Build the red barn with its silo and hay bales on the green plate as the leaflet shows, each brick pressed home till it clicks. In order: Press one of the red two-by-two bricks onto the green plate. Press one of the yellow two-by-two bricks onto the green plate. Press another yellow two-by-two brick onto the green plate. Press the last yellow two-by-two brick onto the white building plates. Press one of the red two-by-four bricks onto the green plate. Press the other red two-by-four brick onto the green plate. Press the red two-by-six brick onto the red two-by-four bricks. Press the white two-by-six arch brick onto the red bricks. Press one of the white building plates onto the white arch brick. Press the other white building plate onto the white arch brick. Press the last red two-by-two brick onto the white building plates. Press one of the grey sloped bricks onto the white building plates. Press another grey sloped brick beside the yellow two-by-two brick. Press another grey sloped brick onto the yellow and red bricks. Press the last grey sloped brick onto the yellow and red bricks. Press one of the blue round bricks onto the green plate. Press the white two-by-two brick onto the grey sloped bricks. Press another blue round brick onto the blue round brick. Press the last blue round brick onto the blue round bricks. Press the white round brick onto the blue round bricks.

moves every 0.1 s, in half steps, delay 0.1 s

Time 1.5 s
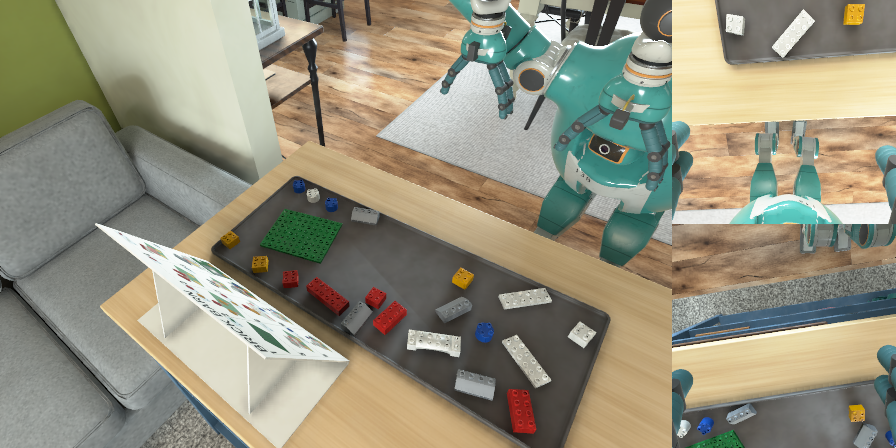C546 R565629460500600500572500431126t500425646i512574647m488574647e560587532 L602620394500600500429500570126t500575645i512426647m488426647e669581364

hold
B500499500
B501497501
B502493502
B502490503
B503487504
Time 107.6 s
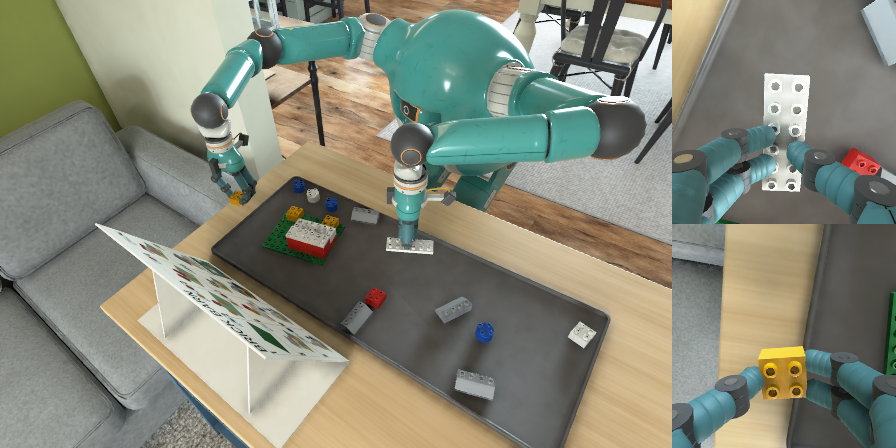C546 R427677447500600500591500458025t500478645i512520646m488521645e446619520 L520668401500600500481500402007t500511646i512486647m488487647e598604393

L387494551501516502500e384488513
L389498550501516502500e386488523
L389500550501516502500
L390500549501516502500
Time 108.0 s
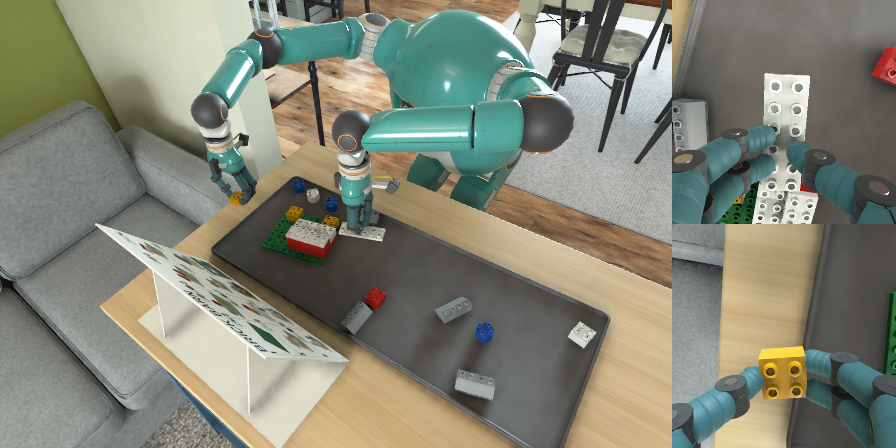C546 R427677447500600500591500458025t500478645i512520646m488521645e446619520 L495668413500600501469501405007t500511646i512486647m488487647e572602396

L397502544499516503500
L412504538498514501500
L438510528500508500500
L462514518501504502500
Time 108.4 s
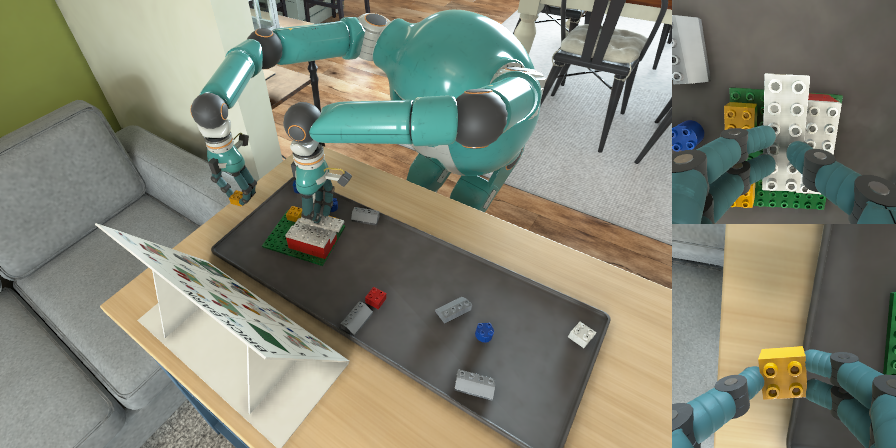C546 R427677447500600500591500458025t500478645i512520646m488521645e446619520 L475668422500600500459501409007t500511646i512486647m488487647e550603404

L483510507
L496504502
hold
hold
L500510500497500499500
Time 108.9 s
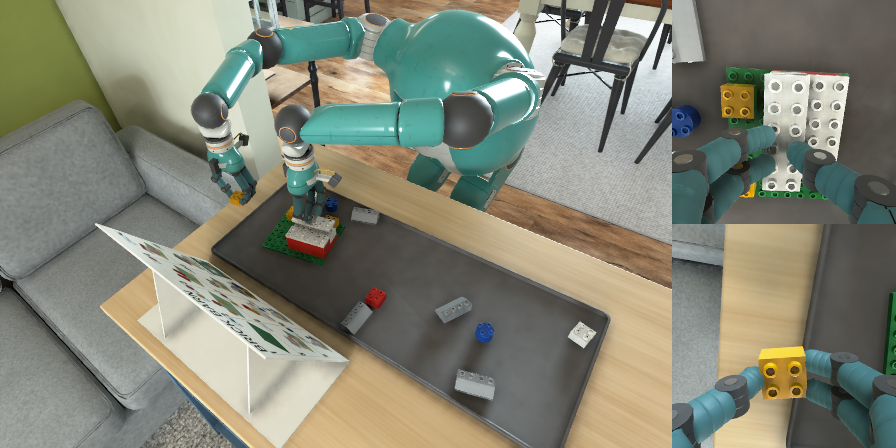C546 R427677447500600500591500458025t500478645i512520646m488521645e446619520 L472670424500600501458501409007t500511646i512486647m488487647e545605406

L500520500
L499520498
L499514498498500501500
hold
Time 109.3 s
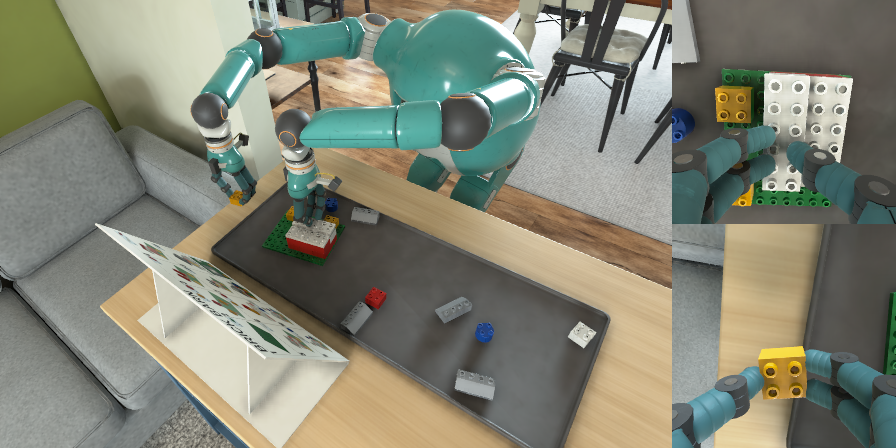C546 R427677447500600500591500458025t500478645i512520646m488521645e446619520 L471673424500600500458500409007t500511646i512486647m488487647e544606406

hold
hold
L500512500
L500522500
L500530500
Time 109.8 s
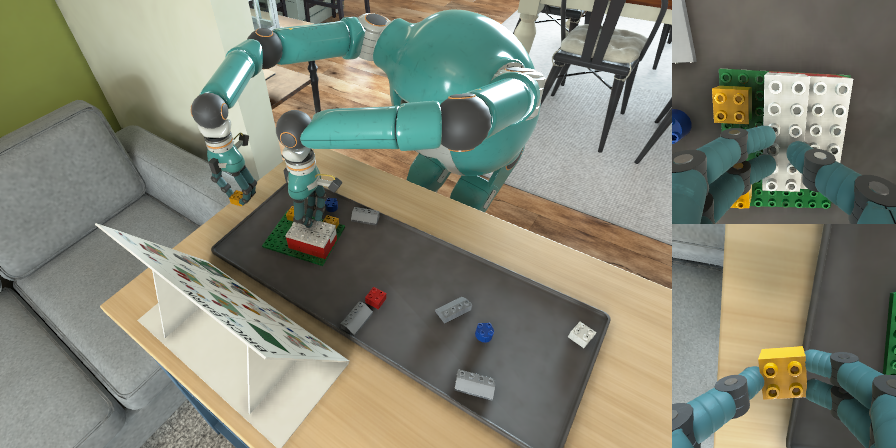C546 R427677447500600500591500458025t500478645i512520646m488521645e446619520 L471674424499600499458499409007t500511646i512486646m488487647e544606406

L500540500
L499542498
L499538498
hold
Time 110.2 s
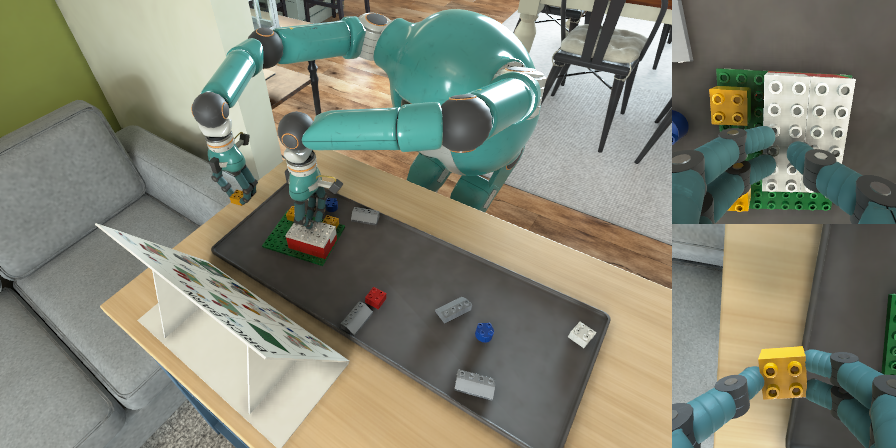C546 R428676448500600500591500458025t500478645i512520646m488521645e446619520 L471675424498600498458498409008t500511645i512485646m488487647e544607406

L499536498
L500524500
L498512501
L498510501e497498503
Le497496503
